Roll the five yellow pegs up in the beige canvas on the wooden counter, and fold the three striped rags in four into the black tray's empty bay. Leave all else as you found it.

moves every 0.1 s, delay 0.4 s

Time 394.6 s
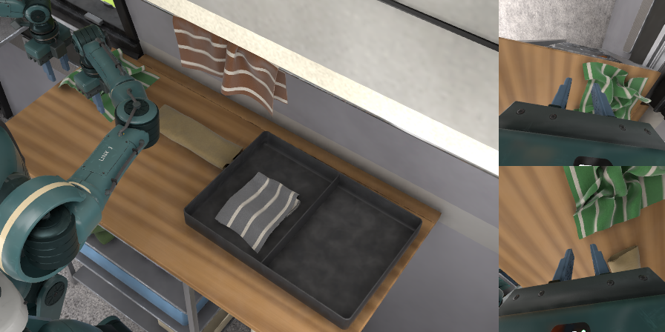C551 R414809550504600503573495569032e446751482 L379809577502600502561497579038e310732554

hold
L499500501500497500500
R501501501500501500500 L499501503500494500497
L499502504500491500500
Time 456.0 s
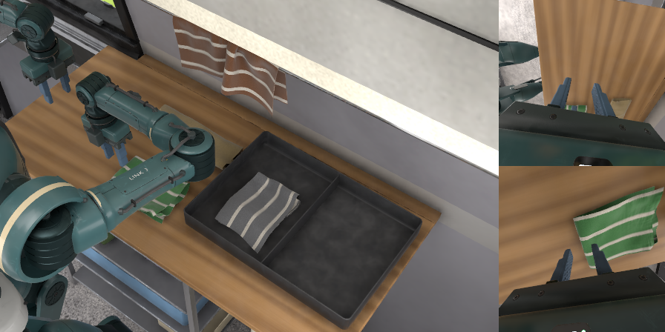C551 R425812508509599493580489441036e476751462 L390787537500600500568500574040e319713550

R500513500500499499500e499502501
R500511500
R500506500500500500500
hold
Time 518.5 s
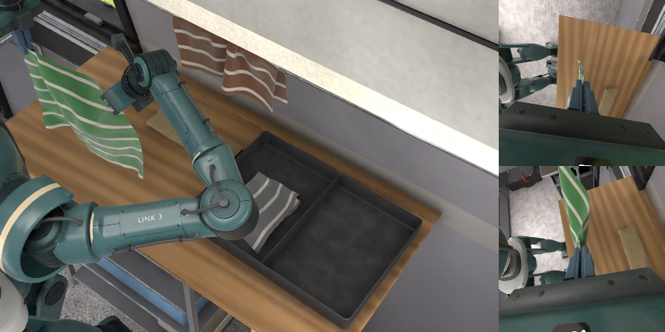C551 R434752495451579537562501579002e495728410 L381751535500600500563500577002e307704543

R511500476 L506500480498500500500e509491496
R510500479499499499500 L505499482
R506500488499499499500 L503500489
R501500496
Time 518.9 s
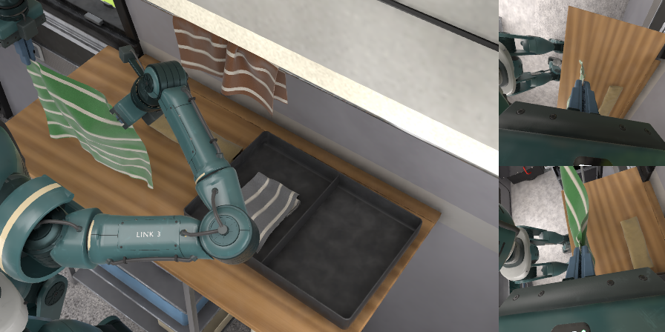C551 R439751484451580534560502580002e495730400 L384751526499600499560502580002e312701543

hold
L500500501500500501500
hold
L500500500
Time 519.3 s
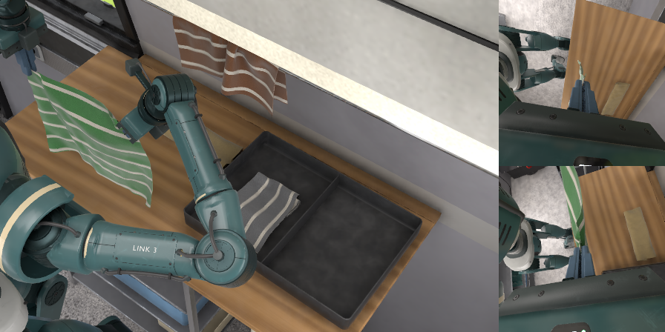C551 R443751476452582532559503581002e494732392 L386751518499600497560503580002e315698541

hold
hold
hold
hold
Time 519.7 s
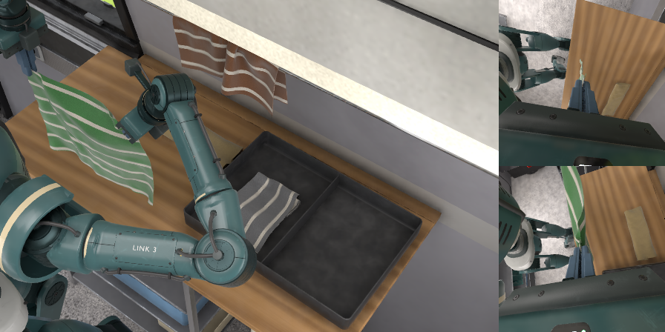C551 R443751475452582532559503581002e493732392 L386751518498600497560503580002e316698541

hold
hold
hold
hold
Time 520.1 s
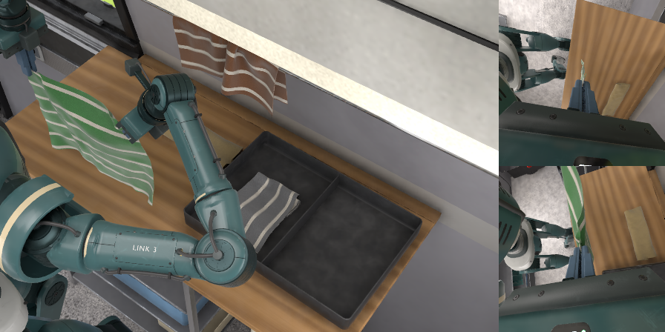C551 R443751476452582532559503581002e494732392 L386751518498600497560503580002e315698541

hold
hold
hold
hold
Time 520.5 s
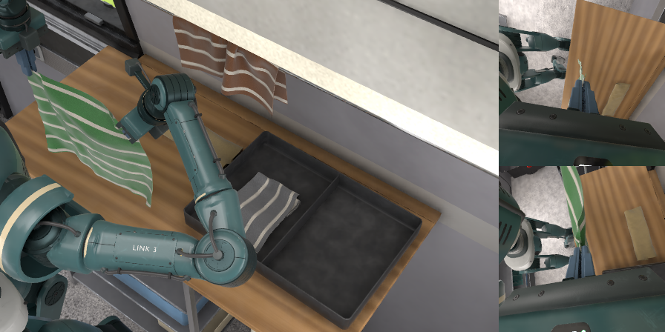C551 R443751476452582532559503581002e494732392 L386751518498600497560503580002e315698541

hold
hold
hold
hold
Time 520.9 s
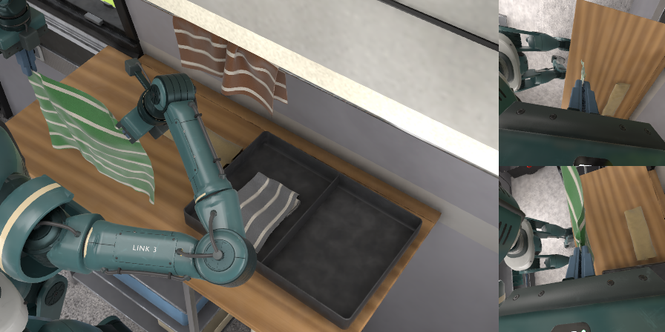C551 R443751476452582532559503581002e494732392 L386751518498600497560503580002e315698541

hold
hold
hold
hold
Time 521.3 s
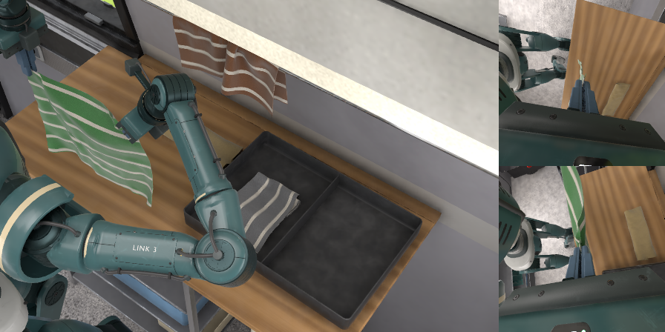C551 R443751476452582532559503581002e494732392 L386751518498600497560503580002e315698541

hold
hold
hold
hold
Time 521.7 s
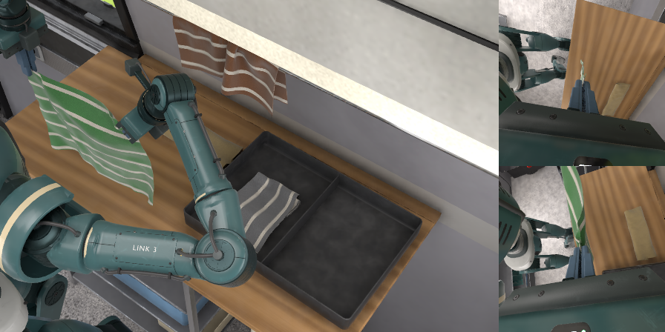C551 R443751476452582532559503581002e494732392 L386751518498600497560503580002e315698541

hold
hold
hold
R495503495 L495503497
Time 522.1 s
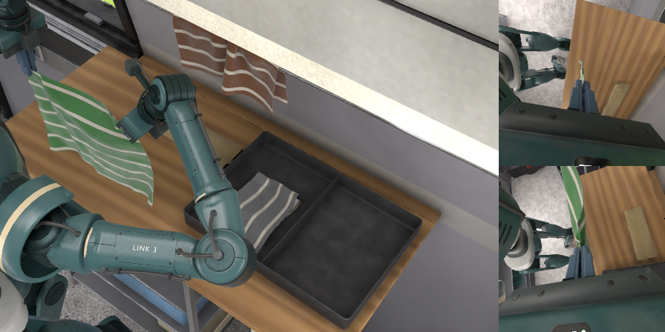C551 R443751476452582532559503581002e494732392 L386751518498600497560503580002e315698541

R490506489 L489505494
R487508487e497501488 L487508493499500500500
R488510489499500500500e498500489 L489510494
R492513493 L492514497499500501500
R497517496 L495516500
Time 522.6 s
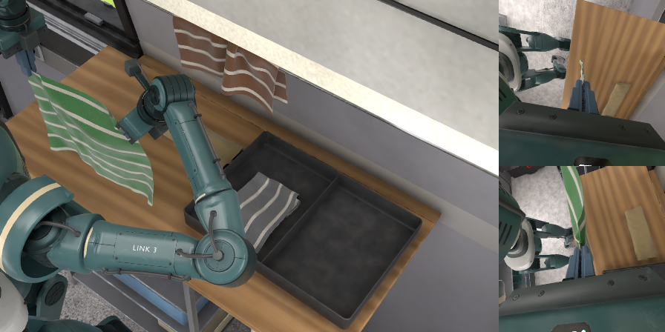C551 R442752475452582532559503581002e493732391 L385752518498600497560503580002e315698541

R501520500501500500500 L499520504500500500500
R504521505501501499500 L503521508502500499500
R508519511501501498500 L508518512502500498500
R512515515502501498500 L511514515502500498500e506503503
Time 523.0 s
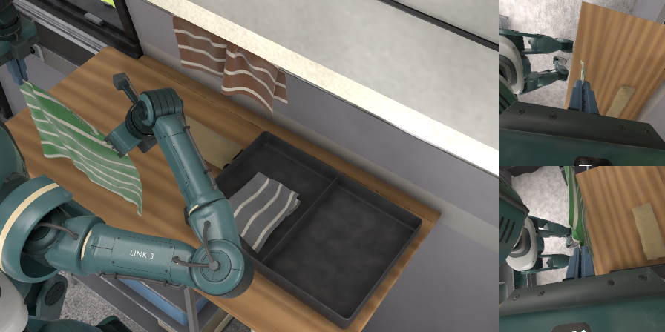C551 R437756470452582531559504581002e492733387 L381756515498600496561504579002e311700542

R515512520502502499500 L513512518503500498500e508501502
R517510522502502499500 L516510520503500498500e509503503
R518510523502502498500 L516510521503500498500e510505504
R518511523502502497500 L516511521503500498500e510505504
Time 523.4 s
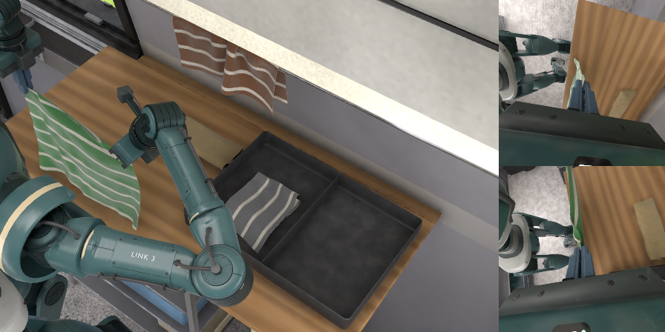C551 R439765472453582533560502580002e492736386 L382765518499600498561502579002e312704545

R517512522503502497500 L515512520503500497500e509504504
R516513520503503497500 L514512519504500497500
R515514519503503496500 L513513518505500497500
R514514518503503496500 L513513517505500496500
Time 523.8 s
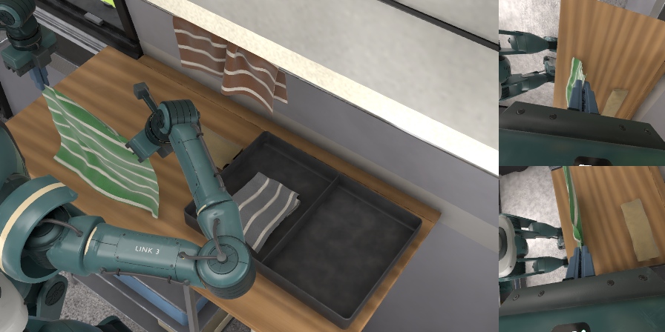C551 R446770482456582536562499579002e494737391 L388770527501600502561498579002e316705546

R513512517503503496500 L513512516504500496500
R512512515503503496500 L511512516504500497500
R511512514503503497500 L510512514504500497500
R510511513503503497500 L510511513504500497500
